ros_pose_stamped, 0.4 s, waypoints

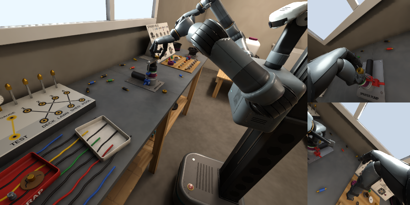R 479 -356 294, 0 0 -100, 100 0 0, 96, tips 17 -13 122, 29 106 123, 6 107 125, -18 107 121. L 582 -119 169, 12 5 -99, -91 -39 -13, 22, tips 17 -26 124, 25 -65 125, 6 -64 124, -13 -41 66. Base. Camera 365 735 442, 18 -80 -57, -94 -30 13
right_pose: {position: {x: 0.4793, y: -0.3558, z: 0.2943}, orientation: {x: -0.707, y: -0.707, z: 0.000, w: 0.000}}
right_gripper: {position: 0.0960}
right_thumb: {thumb_x: 0.0168, thumb_y: -0.0127, thumb_z: 0.1219}
right_index: {index_x: 0.0291, index_y: 0.1060, index_z: 0.1235}
right_middle: {middle_x: 0.0056, middle_y: 0.1070, middle_z: 0.1246}
right_ring: {ring_x: -0.0180, ring_y: 0.1068, ring_z: 0.1211}
left_pose: {position: {x: 0.5821, y: -0.1189, z: 0.1686}, orientation: {x: -0.834, y: 0.547, z: -0.038, w: 0.055}}
left_gripper: {position: 0.0224}
left_thumb: {thumb_x: 0.0171, thumb_y: -0.0256, thumb_z: 0.1237}
left_index: {index_x: 0.0251, index_y: -0.0648, index_z: 0.1247}
left_middle: {middle_x: 0.0056, middle_y: -0.0644, middle_z: 0.1245}
left_ring: {ring_x: -0.0132, ring_y: -0.0407, ring_z: 0.0663}
base: {forward: 0.0000, left: 0.0000, turn_left: 0.000}

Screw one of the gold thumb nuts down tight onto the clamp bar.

right_pose: {position: {x: 0.4792, y: -0.3555, z: 0.2945}, orientation: {x: -0.707, y: -0.707, z: 0.000, w: 0.000}}
left_pose: {position: {x: 0.5817, y: -0.1178, z: 0.1681}, orientation: {x: -0.830, y: 0.553, z: -0.039, w: 0.054}}
left_gripper: {position: 0.0057}
left_thumb: {thumb_x: 0.0179, thumb_y: -0.0369, thumb_z: 0.1205}
left_index: {index_x: 0.0244, index_y: -0.0569, index_z: 0.1230}
left_middle: {middle_x: 0.0056, middle_y: -0.0577, middle_z: 0.1228}
left_ring: {ring_x: -0.0132, ring_y: -0.0406, ring_z: 0.0658}
base: {forward: 0.0000, left: 0.0000, turn_left: 0.001}
